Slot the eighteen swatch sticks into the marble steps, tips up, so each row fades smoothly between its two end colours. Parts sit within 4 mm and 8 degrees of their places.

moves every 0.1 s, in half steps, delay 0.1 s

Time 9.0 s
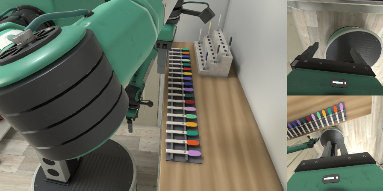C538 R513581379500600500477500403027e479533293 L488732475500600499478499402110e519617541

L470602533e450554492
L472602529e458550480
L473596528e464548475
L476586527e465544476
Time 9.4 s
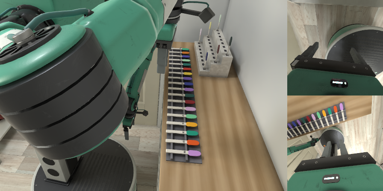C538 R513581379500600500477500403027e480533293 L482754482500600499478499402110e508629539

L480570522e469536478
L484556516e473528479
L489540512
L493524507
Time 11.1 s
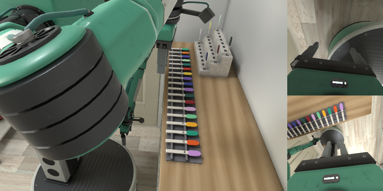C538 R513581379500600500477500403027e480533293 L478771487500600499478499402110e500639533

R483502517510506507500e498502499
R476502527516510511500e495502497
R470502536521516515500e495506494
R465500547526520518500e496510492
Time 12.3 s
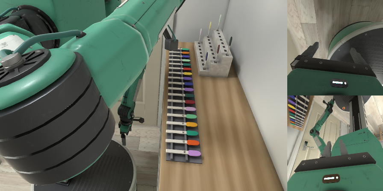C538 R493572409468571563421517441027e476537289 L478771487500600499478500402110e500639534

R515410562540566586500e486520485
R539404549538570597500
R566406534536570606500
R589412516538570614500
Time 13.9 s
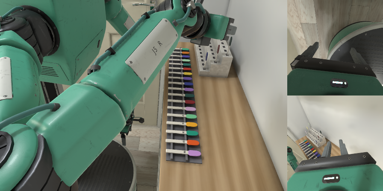C538 R554562389573540555561497421027e466554281 L478771487500600499478500402110e500639534

R437584447529560603500e496516495
R423572454523556596500e497516498
R414558460516552589500e495512497
R407546465510548585500e495508497
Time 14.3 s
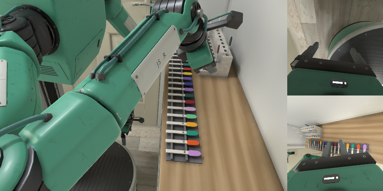C538 R542580377550576541504545411027e464556280 L478771487500600499478500402110e499639533

R407530469502542577500e500506500
R410518472498536569500e500508500
R416508473497532561500e498512499
R422500475494526554500e497508498
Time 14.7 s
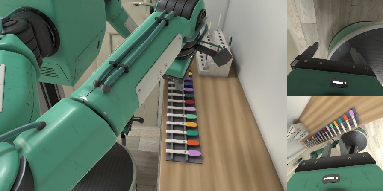C538 R523587370513593534452536420027e463558279 L478771487500600499478499402110e500640534

R430496478492520546500e498506499
R442494482493516539500e498506499
R454492485493514531500e500504500
R465492488493510524500e503502502
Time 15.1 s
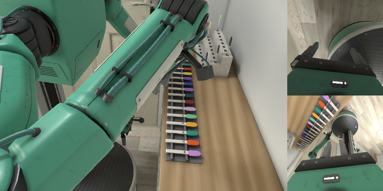C538 R508587365486594530431512429027e461560278 L478771487500600499478500402110e500639534

R474492492494506515500e503500502
R483494496497502508500e503502502
R491496499499500504500
hold
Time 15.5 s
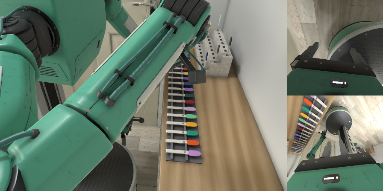C538 R503585363475593527427501432027e461560278 L478771487500600499478500402110e500639534

R499500502500500500500
hold
hold
hold
B500500502
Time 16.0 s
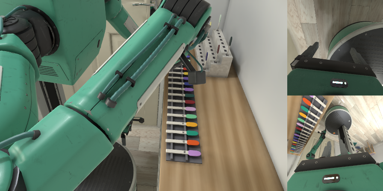C538 R503586363474593528427500432027e461560278 L478771487500600499478500402110e500639533

B500501510
B499502522
B498503535
B498504546
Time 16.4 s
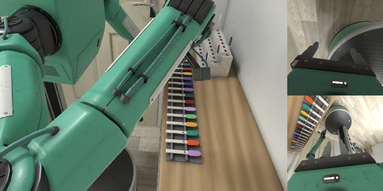C538 R506586367473593527430500429027e466560280 L476771490500600500483500402110e497639536

B497504556
B497505564
B496506571
B496506576
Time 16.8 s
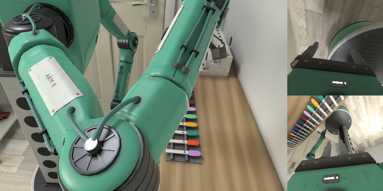C538 R515586385469593522443500418027e489560291 L465771500500600500500500400110e479639549

B496506579
B496506580
B496507579
B497506576
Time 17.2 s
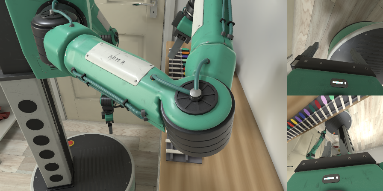C538 R523586411465593514463500407027e519560313 L448771512500600500523500403110e451639562

B497506570
B497505562
B497504553
B498503543
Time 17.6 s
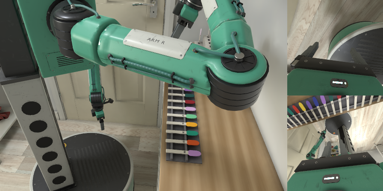C538 R525586434463593507482500402027e541560339 L431771518501600500541499409110e423639568

B499503531
B499502519
hold
hold
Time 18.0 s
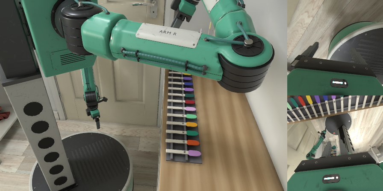C538 R525586444463593504490500400027e550560352 L424771520501600500549499413110e410639569

hold
hold
hold
hold
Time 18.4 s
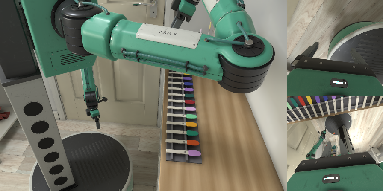C538 R525586443463593504490500401027e550560353 L424771520501600500548500413110e410639569

L500498500
L500494500
R498500499e500494500 L498488499e500490500
Re499490497 L498484499e501484498
Re499488497 L499480502e502480497
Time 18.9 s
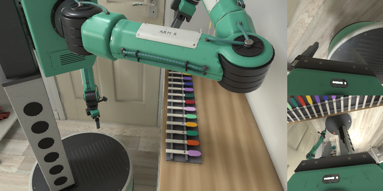C538 R525586443463593504490500401027e550560352 L424770520501600500548499413110e410638569

Re499488497 L499478502e501476498
Re499484497 L500472500e501472498
Re498482496 L498468499e501468498
Re498480496 L498464499e503466499
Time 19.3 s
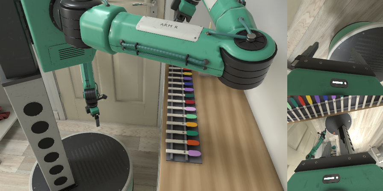C538 R525586443462593504490500400027e549557351 L424765520501600500548500413110e410633569

R497500501e498478496 L498462499e503462499
Re498476496 L500460500e503460499
Re498476496 L500458500e500458500
Re498476496 L500456500e500458500
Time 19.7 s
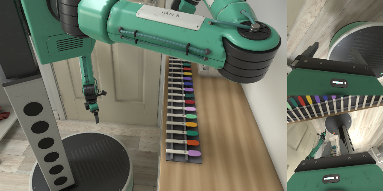C538 R525586443462593504490500401027e549552350 L424757520501600500548500413110e410625569

Re497476498 L498454499e501456503
Re497474498 L500452500e501456503
Re497474498 L499454502e501456503
Re497474498 L499454502e501456503
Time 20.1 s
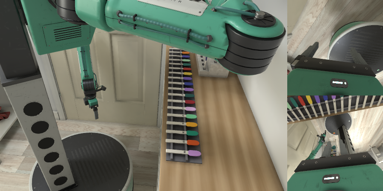C538 R525586443462593504490500401027e548547350 L424749520501600500548499413110e409616570

Re498476499 L497454501e501456503
Re498474499 L498456499e502458501
Re498474499 L498458499e503458499
R500498500e497474501 L500460500e502460497
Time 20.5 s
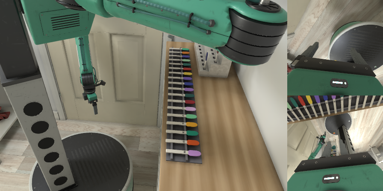C538 R525586443462593504490500400027e547541349 L424738520501600500548500413110e409607570

Re497474501 L500462500e503460495
Re497474501 L498468499e503462492
Re499478502 L498472499e503468495
Re499482502 L498474499e502474497
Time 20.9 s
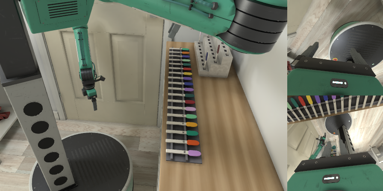C538 R525586443462593504490500401027e547535349 L424730520501600500548500413110e410598569

R497496501e499486502 L500478500e502478501
Re499490502 L500482500e502482501
L498486499e502488501
L498490499
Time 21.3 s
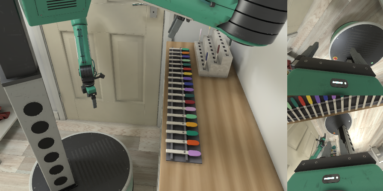C538 R525586443462593504490500400027e546532349 L424726520501600500548500413110e410594569

hold
hold
hold
R501516491502500501500
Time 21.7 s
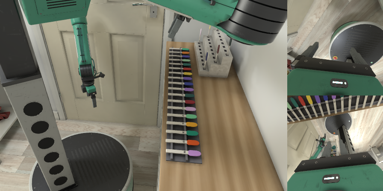C538 R525586443462593504490500400027e546532349 L424725520501600500548500413110e410593569

R505538482501500503500
R510564468499502504500
R515580461501502506500
R516594460501500506500
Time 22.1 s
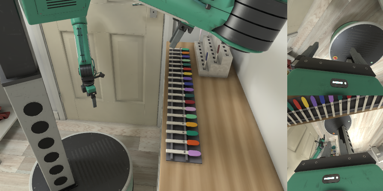C538 R527596439460592504489500401027e544534346 L424725520501600500548500413110e410593569

R516598460501500506500
R512594465501500506500e486518488
R511584471
R506568480501502503500
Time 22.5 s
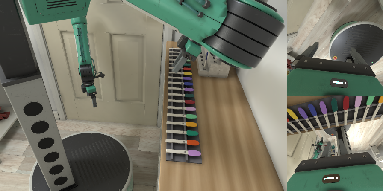C538 R530616431456589505490500401027e540539341 L424725520501600500548500413110e410593569

R501552488499502504500
R501534496
R499520497502500501500
R498508499
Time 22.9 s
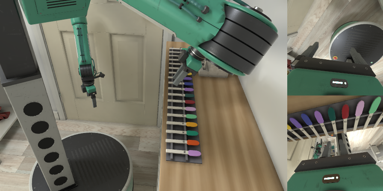C538 R531626429454588505489500401027e539543341 L424725520500600500548500413110e410593569

R498500499500500500500
hold
hold
R497498501
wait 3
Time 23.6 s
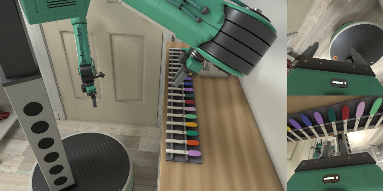C538 R531627428453588505489500401027e539543341 L424725520500600500548500413110e410593569

hold
R499498502
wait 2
R497498501
hold
R498502499
R505516496
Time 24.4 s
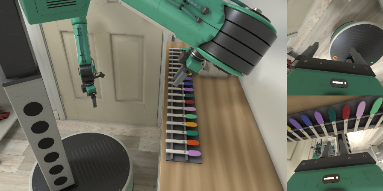C538 R531627429453588505489500401027e539543342 L424725520501600500548500413110e410593569

R515534493
R518542491
R517542490
R509536494
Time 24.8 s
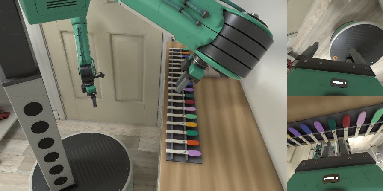C538 R534634427453588505489500401027e539545343 L424725520500600500548500413110e410593569

R504528498
R500520500
R497516501
R497510501
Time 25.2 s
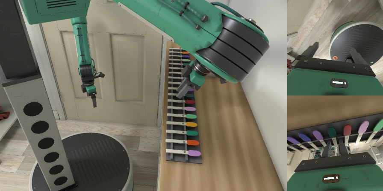C538 R535640427453588505489500401027e539548344 L424725520501600500548500413110e410593569

R497506501
hold
hold
R500498500500500500481
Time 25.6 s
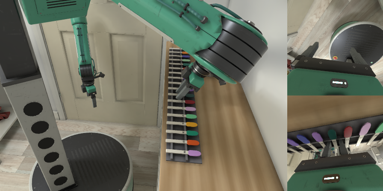C538 R535642427453588505489500401027e538549345 L424725520500600500548500413110e410593569

hold
hold
R497498501500500500495
R497494501499500497500
R499480504499500487500
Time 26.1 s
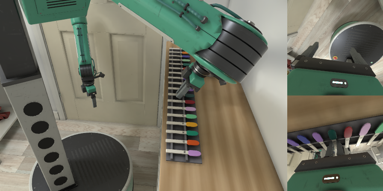C538 R535642427453588505489500401011e539549345 L424725520500600500548500413110e410593569

R503462514498500474500
R509446533497500466500e515474506
R515436552495500462500
R521434568495500462500
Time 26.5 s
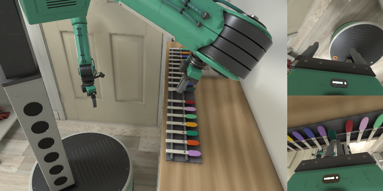C538 R536637429464593504489500401011e540546344 L424725520500600500548500413110e410593569

R522436576496500461500
R525440580496500461500
R525444580496500461500
R526446581496500461500
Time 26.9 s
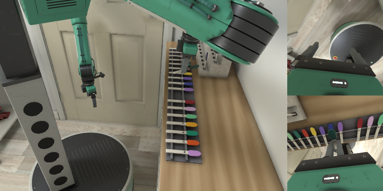C538 R542622445495600500489500401011e546544355 L424725520500600500548500413110e410593569

R528448583496500461500
R532448583496500461500e531492599
R539450581496500461500e526488599
R547450576497500459500e521484592
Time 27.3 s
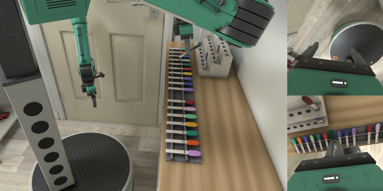C538 R548611463524597497489500401011e553544375 L424725520501600500548500413110e410593569

R557454569497500459500e517482585
R571460556496500461500e511480571
R584468541496500461500e508480552
R593478521496500461500e505484528
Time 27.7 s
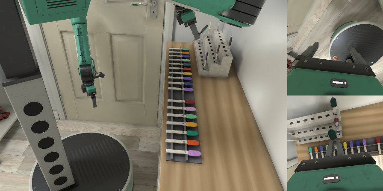C538 R561602478551586494489500401011e557541393 L424725520501600500548499413110e410593569

R597490501499498460500e503488509
R593500489497498459500e502494501
R582506487496500461500e500500507
R563510490497500466500
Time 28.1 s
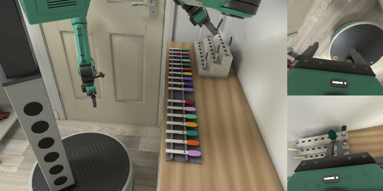C538 R581599480573568492489500401011e558538396 L424725520501600500548499413110e410593569

R546514493497500469500
R528514495497500476500
R515512496499500484500
R505508496
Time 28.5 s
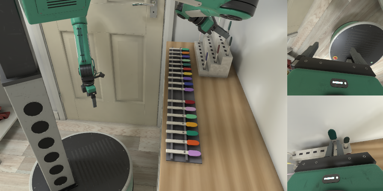C538 R591602479586550491489500401011e557540399 L424725520501600500548499413110e410593569

R499508497
R498504496500500500500
hold
hold
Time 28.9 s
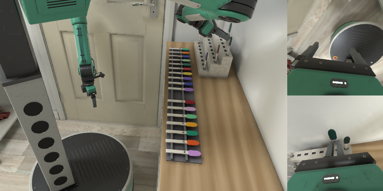C538 R592604479588547491489500401011e557541399 L424725520501600500548499413110e410593569

hold
R498498499
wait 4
R502506497
R508514496
R506516495
R502512497
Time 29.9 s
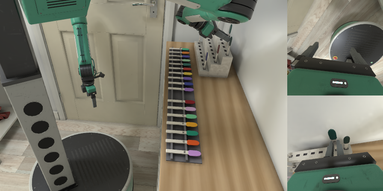C538 R593605478588547490489500401011e557542399 L424725520501600500548499413110e410593569

hold
R498502499
hold
hold
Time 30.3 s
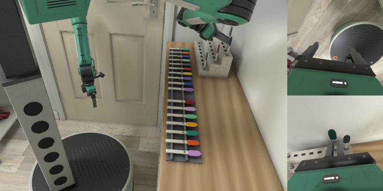C538 R594607478588547490489500401011e556543399 L424725520501600500548499413110e410593569

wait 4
R498498496
hold
hold
R498498499
hold
R500500500
R500502500497500501500
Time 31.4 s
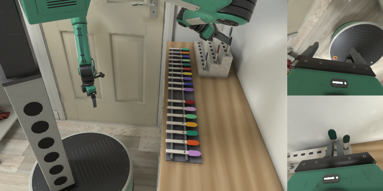C538 R594607478588547490489500401011e556543399 L424725520501600500548499413110e410593569

R498506499e500498510
R498510499498500499500
R498508499501500496500
R496510499499500494500
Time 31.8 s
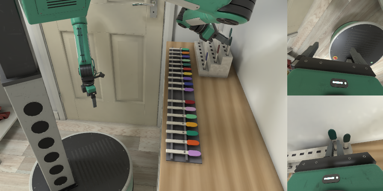C538 R594609478588547490489499401011e556543400 L424725520501600500548499413110e410593569

R497510498499500497500
hold
hold
R498506499
